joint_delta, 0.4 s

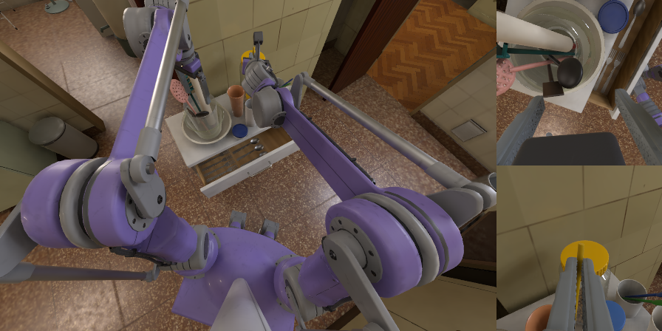R joints -33 13 103 -49 21 -124, 592 156 498, 88 29 -37, 26 -96 -13, 5. L joints 18 3 84 3 81 -36, 404 306 460, 1 0 -100, -31 -95 0, 80. Torso joints 262. Camera 14 15 931, 36 10 -93, 27 -96 0

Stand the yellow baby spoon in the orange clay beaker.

R464566530268439649495
